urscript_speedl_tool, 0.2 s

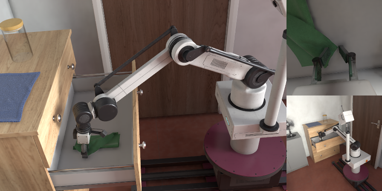R -349 1111 1025, -12 99 0, 1 0 -100, 28. Base. Camera 1687, -4 61 79, 100 7 0

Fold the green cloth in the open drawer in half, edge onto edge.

speedl(in_tool([-0.001, -0.014, 0.000, 0.00, 0.00, 0.01]), a=5)
rq_move(208)
set_base([0.000, 0.000, 0.00])
